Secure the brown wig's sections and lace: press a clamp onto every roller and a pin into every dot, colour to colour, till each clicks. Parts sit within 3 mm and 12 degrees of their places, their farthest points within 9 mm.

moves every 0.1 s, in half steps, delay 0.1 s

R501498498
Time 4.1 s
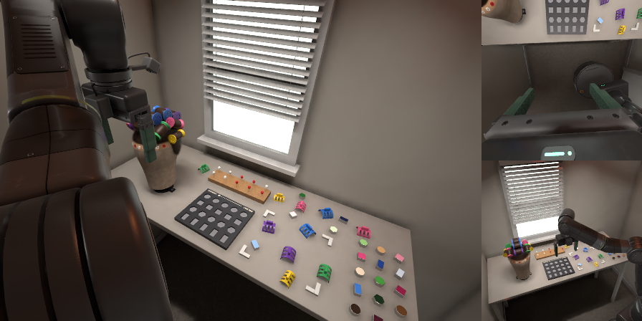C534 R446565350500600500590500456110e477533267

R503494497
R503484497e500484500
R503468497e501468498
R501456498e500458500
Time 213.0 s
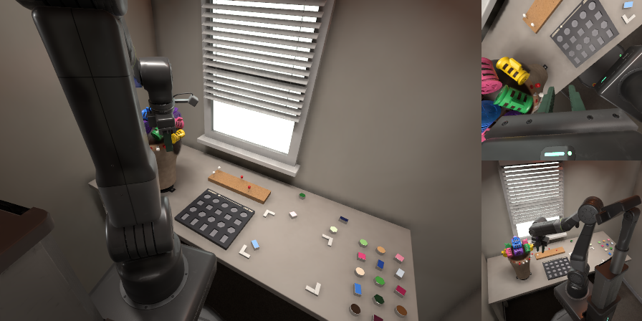C534 R450598409497600509535510407028e455491325

R568548544495530519500
R561552548493530520500
R553556552494528523500
R545560553494528523500
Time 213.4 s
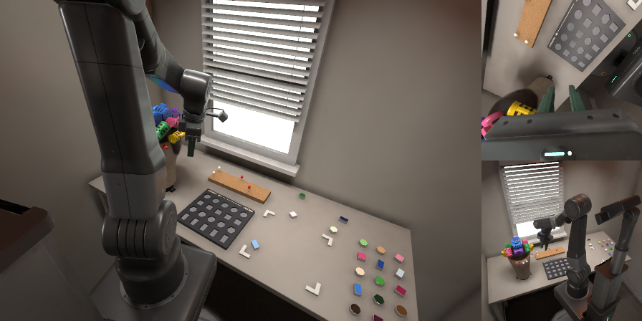C534 R464607418483598507511510401028e455492343

R538564555495528525500
R531564557497526526500
R525564557498524527500
R521564559500524528500
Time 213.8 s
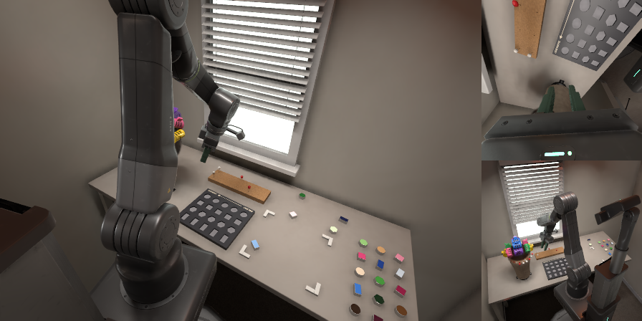C534 R473621430466594509490505401028e463498368

R517562558503522528500
R512560557504522529500
R508560559507522529500
R507560558507522529500
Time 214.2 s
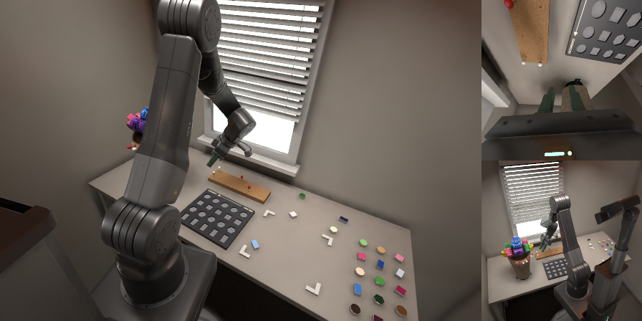C534 R477635443448584517472502404028e476510387

R502556551507518526500
R500550544506512521500
R497534531507508514500
R499520517505506509500
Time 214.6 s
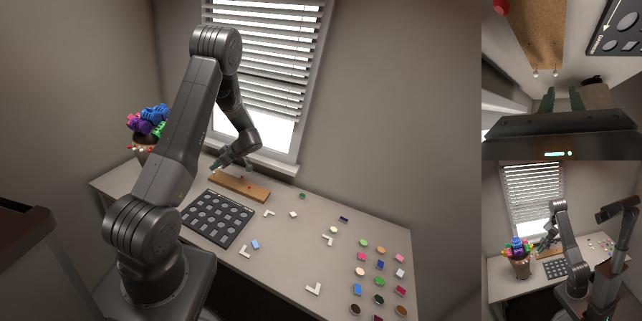C534 R478647454436572528460499408028e487524400

R498506506
R497500500502502501500
hold
hold
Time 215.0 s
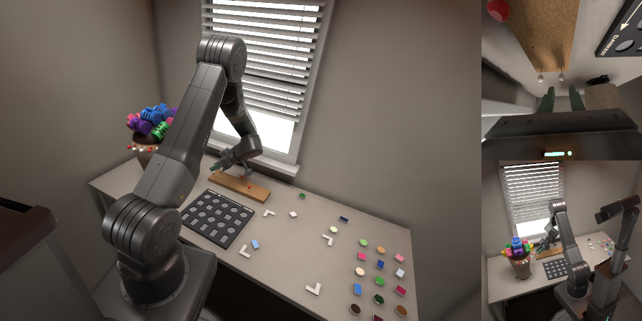C534 R478650457434568531457500410028e489527403

hold
hold
hold
R497498497
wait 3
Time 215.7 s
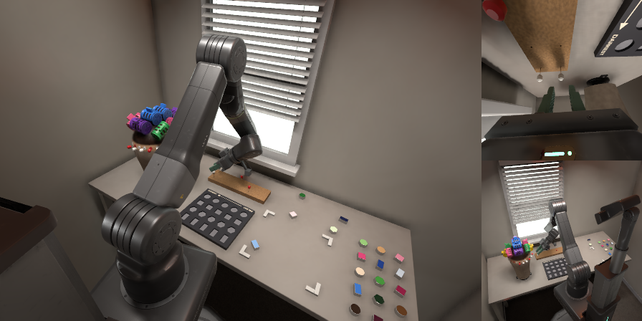C534 R477650457434568532457500410028e489527403

R497516497
R495530496
R497534497
R500528500
R498518499
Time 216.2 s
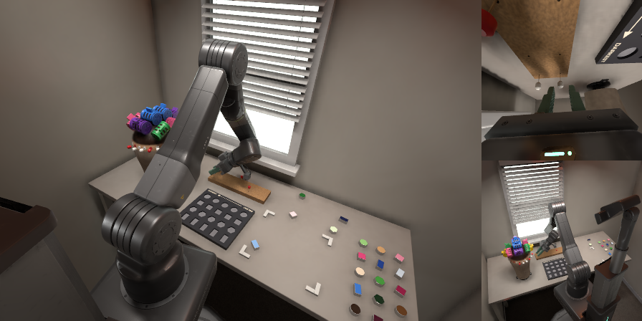C534 R477655457434568531457500410028e490530405

hold
hold
R498498499500500500472
hold
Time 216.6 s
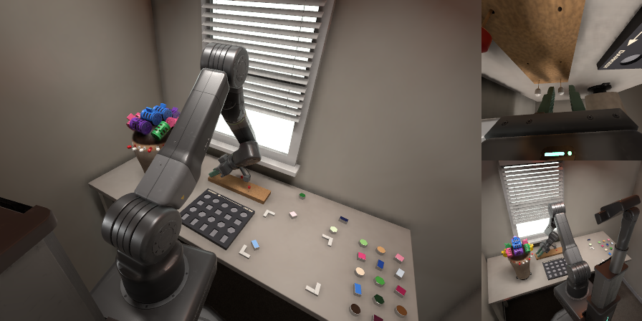C534 R477658457434568532457500410028e491532407

hold
hold
hold
hold
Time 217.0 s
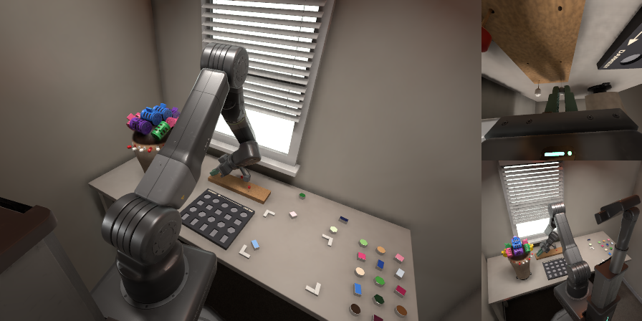C534 R477658457434568531457500410010e491532407

R501496498
R501478498
R500458497
R501438496502498494500
R505424494505496488500
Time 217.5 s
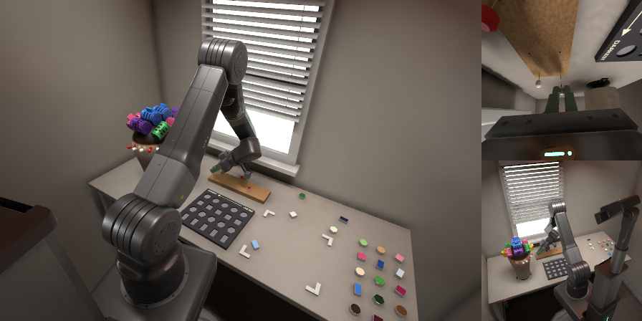C534 R477652456434568531457500410010e490529404

R510410488505494481500
R512400479505494475500
R509396474506492471500
R504396470504488467500
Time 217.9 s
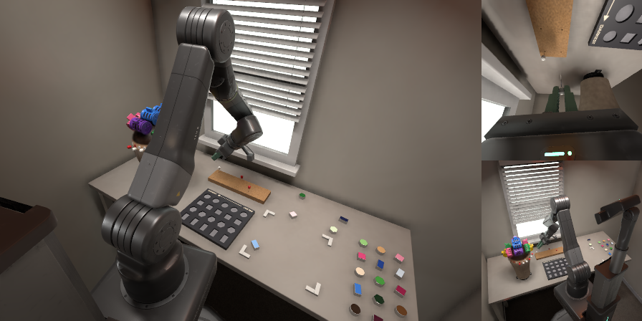C534 R479632453444577532462510408010e481514391

R498398467505488465500
R491398464505488465500
R484402460507488467500
R478404458507488467500
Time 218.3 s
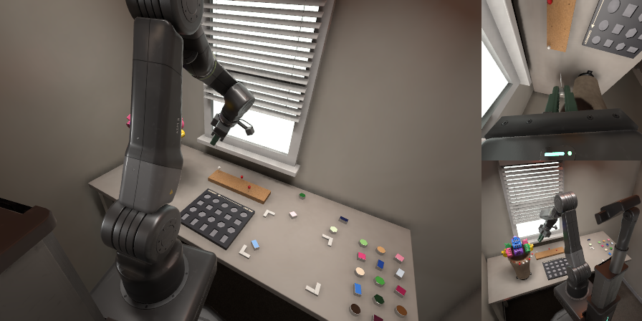C534 R479610446463587531474522406010e467499369

R469408456507486470500
R459410455509484471500
R449418452509482474500
R442424451508480475500
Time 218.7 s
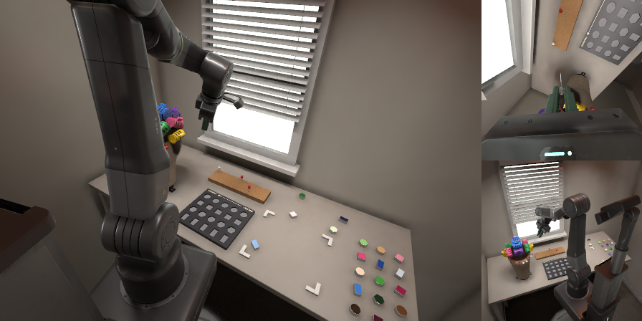C534 R471590437480592534491532406010e456492343

R433432452509478476500
R425438453508476478500
R416448454508474481500
R412458455507472482500
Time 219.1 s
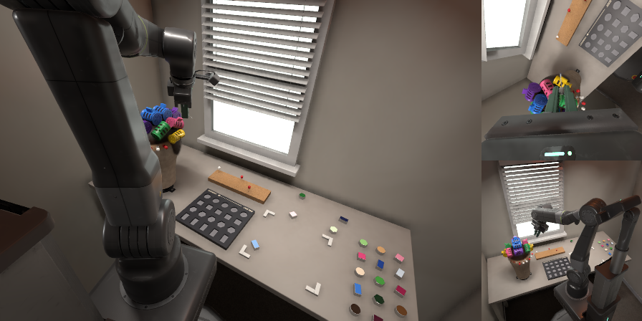C534 R456576427491592537513538408010e455492320

R408468457504470483500
R401478459503468484500
R399492462500468484500
R396502465498468483500
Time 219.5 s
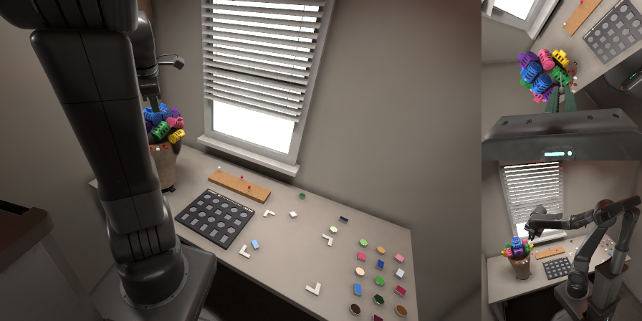C534 R435569417495592539538538416010e464494309

R394514471497472479500
R396524475495476478500
R400538482496480476500
R407552490497484472500
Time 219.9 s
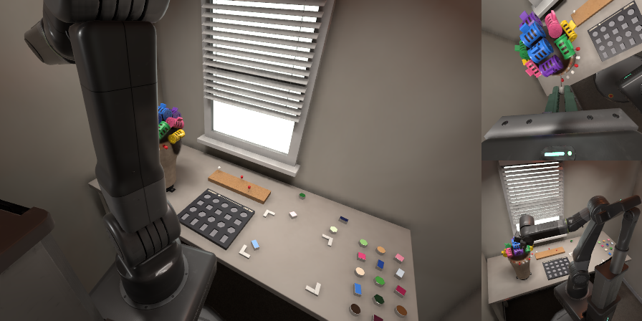C534 R413572411503593537559528425010e467493318

R419568500497490469500
R433580512500498469500
R457588524502504470500
R480592533502506473500
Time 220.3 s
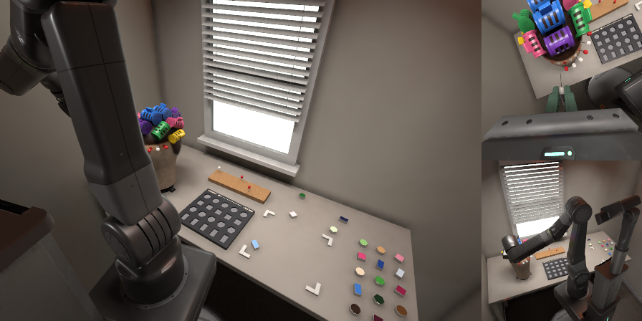C534 R397587412523590537568513427010e447492335

R503584537499508479500
R519568534497510485500
R522546524498510490500
R517528514498506493500
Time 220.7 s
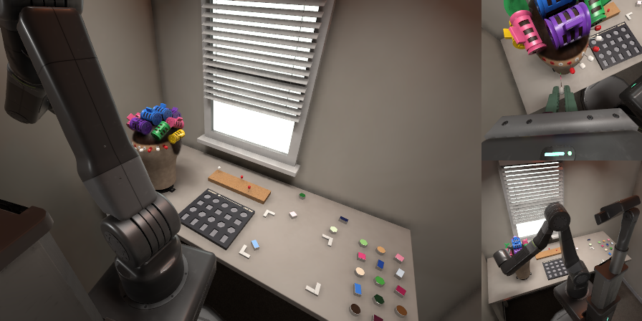C534 R398604420538586534564502423010e427496348

R511512506
hold
hold
hold
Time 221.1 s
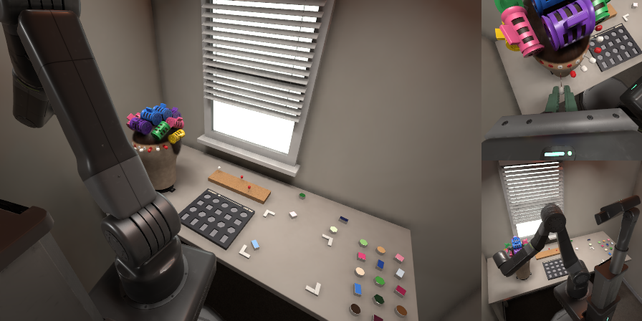C534 R399607421541585533563500422010e424498352

R501500498500502500500
hold
R505500504501500498500
R514502509
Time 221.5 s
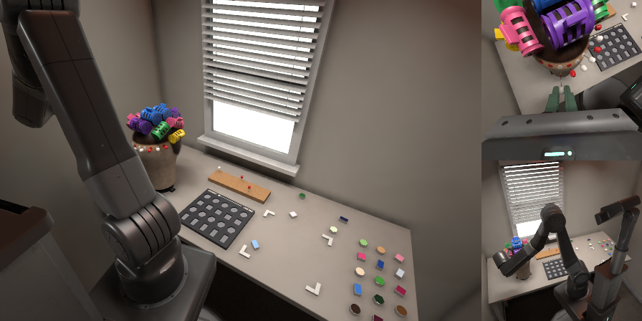C534 R399607421541585532562500421010e423498352

R520504514501500498500
R521504515
R521504515
R520504514
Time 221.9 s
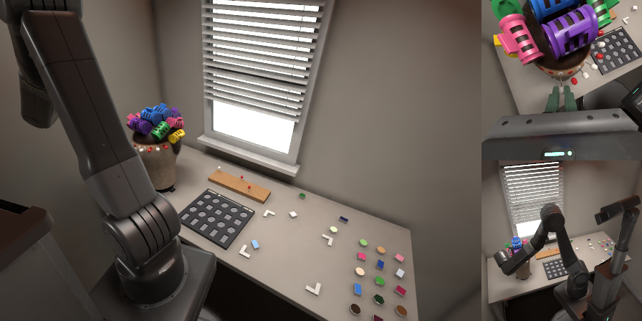C534 R403608424542584533562500422010e424498353

R520504514
R518504513
R517504511
R512502507
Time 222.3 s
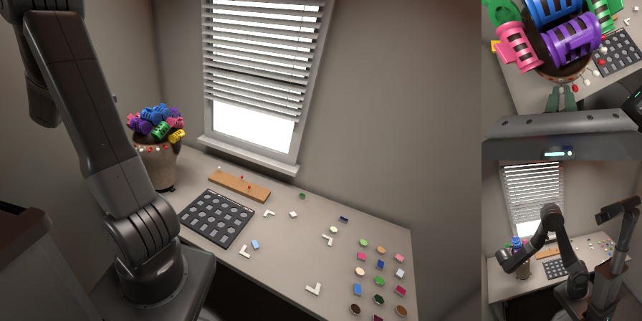C534 R405608426542585533562500422010e425498354

hold
hold
R506500502
R501500498501502498510
R501500498500502500505
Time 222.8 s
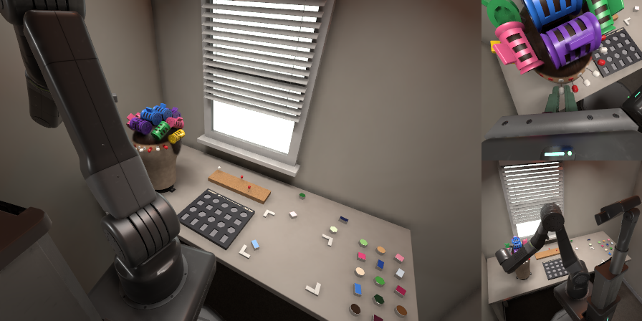C534 R405608426542585533562500422010e425498354

hold
hold
R500498497
R491488490
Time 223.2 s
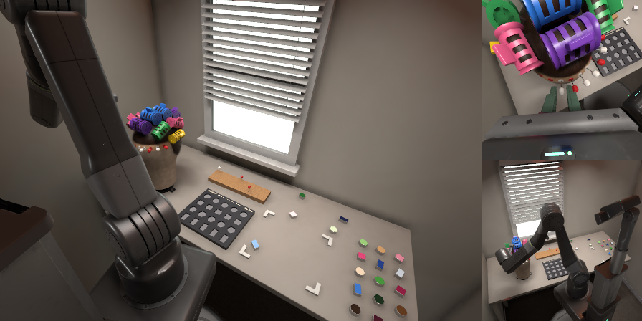C534 R405608426542585532561500421015e425498355

R481478479500500500513
R491468458500502503500
R512464439499506510500
R543470429499512517500
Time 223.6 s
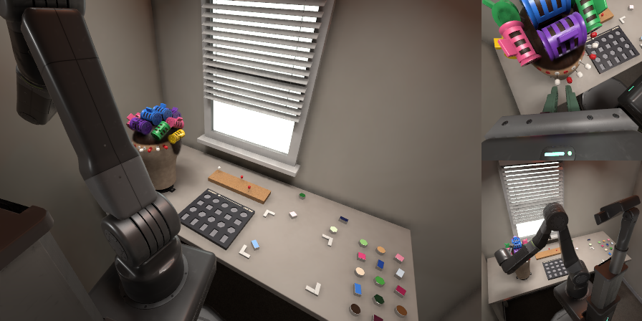C534 R403603419541585532561501420025e427497350

R567482429499516523500
R582496439499520526500
R589508449498520527500
R593520463498520527500
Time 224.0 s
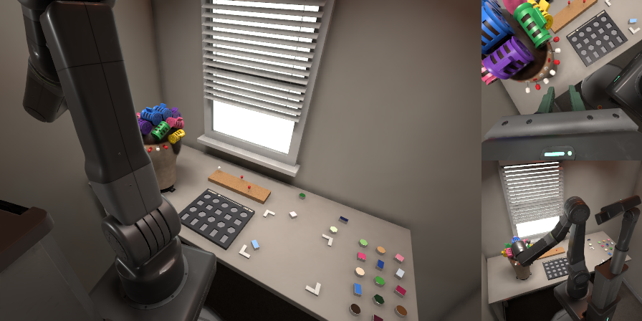C534 R417601405529592528549510414028e446492336

R596526473498522527500
R595532486498522530500
R593538497498522530500
R590542507500522528500
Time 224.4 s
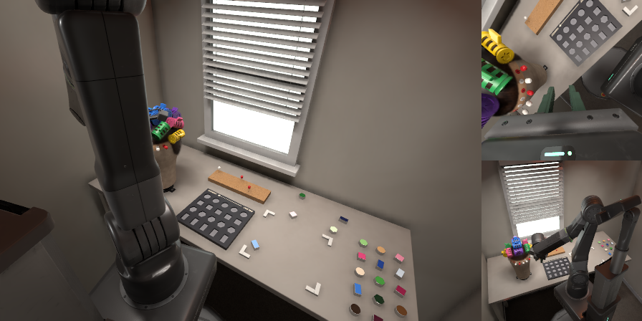C534 R438607400512597523532519407028e460492323

R587544518500522528500
R585544526498522530500
R584544534498522530500
R583544538500522528500
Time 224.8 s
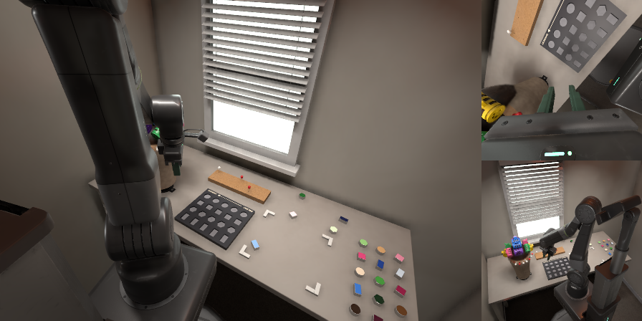C534 R456616404493597522511523403028e455491326

R583544541498522527500
R582542545497522529500
R581542547498522530500
R582540545500522528500
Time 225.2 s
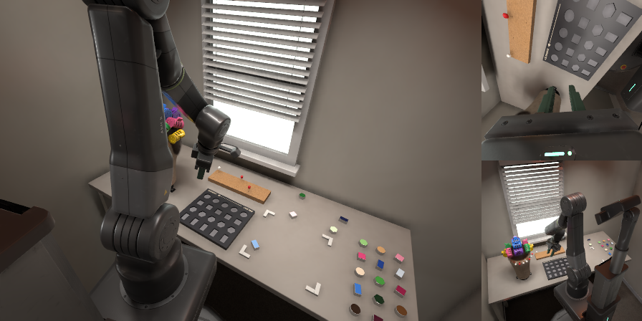C534 R474626412475594524489522403028e458493350

R581538544500522528500
R578536544498522530500
R576534543498522530500
R573534540500522528500
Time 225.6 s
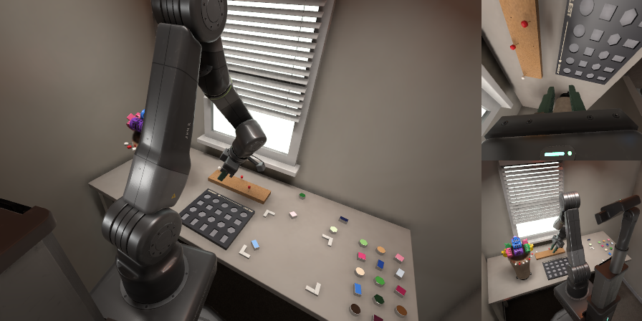C534 R492634422459587528469516406028e477501370

R572532539501522530500
R569532536501522530500
R566534534500522528500
R558538527499518523500
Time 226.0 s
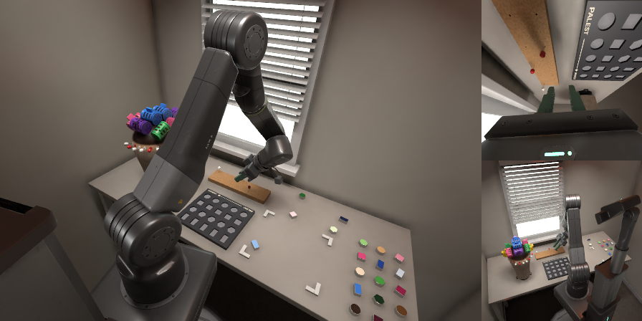C534 R507641430446576536451507413028e497514381

R547538521500514518500
R530532514500510513500
R515524507499508507500
R503512503500504503500
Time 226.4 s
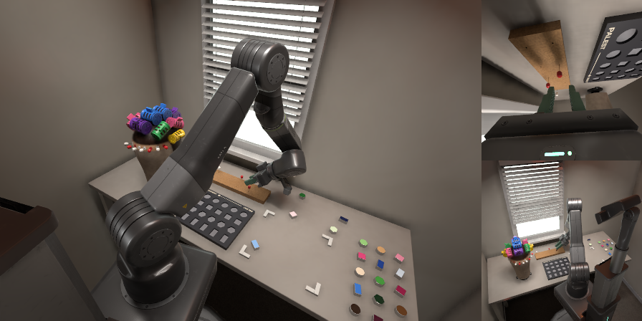C534 R517649435440569541443500418028e511526386

hold
hold
R498498499
R498502499
R498514499
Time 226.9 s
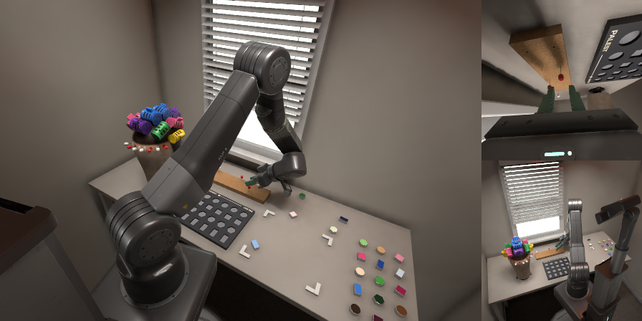C534 R517650435440568542442500419028e513528387

R497528500
R497532500
R498528499
R498516499
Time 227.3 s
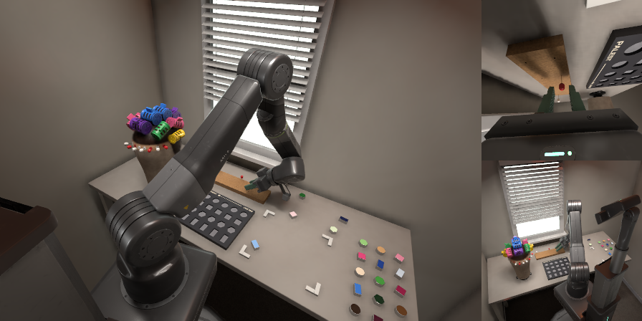C534 R517656435440568542442499418028e515531389

hold
hold
R498498499500500500472
hold
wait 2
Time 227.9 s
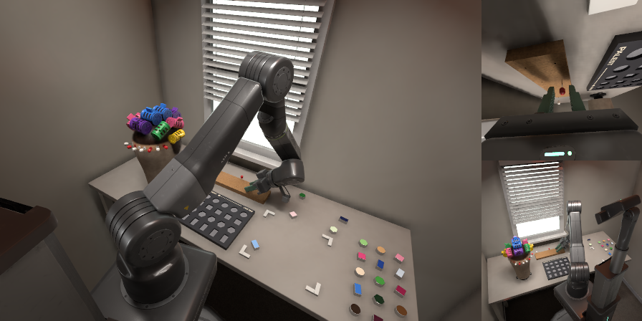C534 R517658435440568542442499419028e516533389

hold
R499500502501500498500
R499496502
R499480502
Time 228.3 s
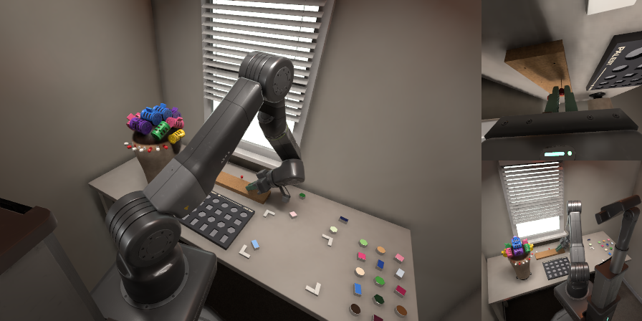C534 R517658435440568542442499418010e516533389

R497458500501500498500
R495438496499496494500
R489424491496492492500
R474414484490486487500
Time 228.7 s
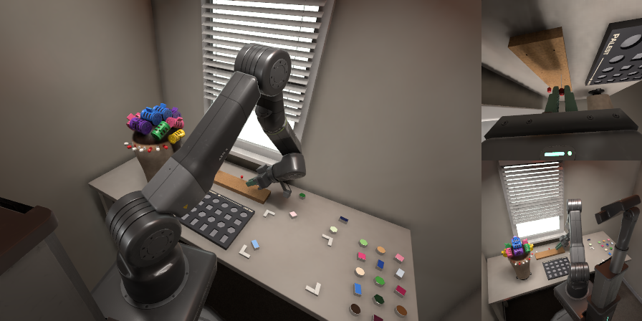C534 R517650435441569541443500418010e512527387

R461410475486480483500
R449410468483476480500
R440416463480476481500
R434422461480476481500
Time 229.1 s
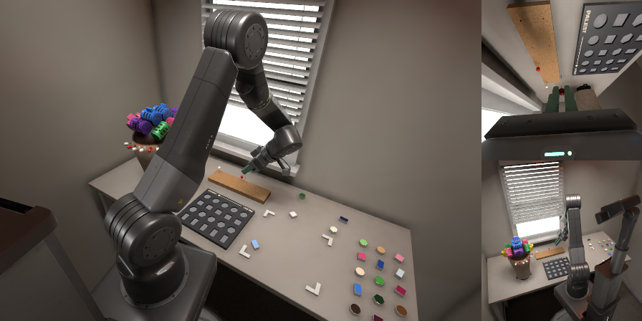C534 R509631430445579526455498411010e495512379

R431426461483476480500
R427428460485478480500
R424432460487478478500
R422438459488476480500
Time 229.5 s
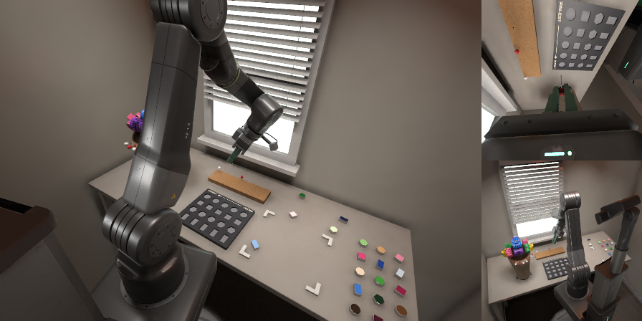C534 R495615422455589506470492405010e475500367

R420442459489474478500
R415446461492472478500
R414450462495470478500
R416456466498468480500
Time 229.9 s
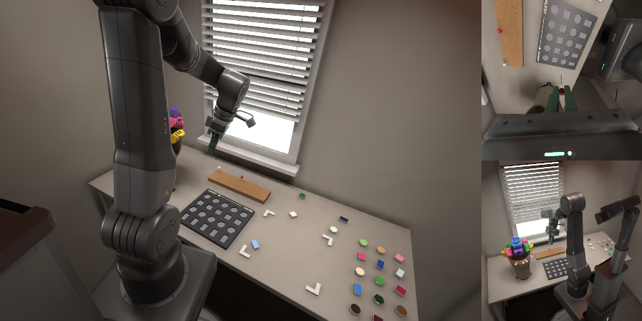C534 R477602414472596492486488402010e459493350

R416460469500468482500
R417466472503468481500
R417470475504468483500
R416474479504468483500
